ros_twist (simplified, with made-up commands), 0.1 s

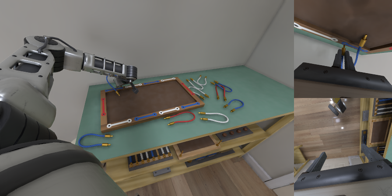R 300 -290 1054, 0 0 -100, 56 83 0, 110. L 488 522 906, 24 70 -67, -94 33 0, 11. Base. Head 35 41. Camera 109 49 1298, 61 44 -66, 58 -81 0

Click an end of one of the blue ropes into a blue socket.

right_twist: {linear: {x: 0.000, y: 0.000, z: 0.000}, angular: {x: 0.00, y: 0.00, z: 0.00}}
right_gripper: {position: 0.110}
left_twist: {linear: {x: 0.002, y: 0.001, z: -0.034}, angular: {x: 0.00, y: 0.00, z: 0.00}}
left_gripper: {position: 0.000}
cmd_vel: {linear: {x: 0.000, y: 0.000}, angular: {z: 0.00}}
head: {pan: 0.00, tilt: 0.00}
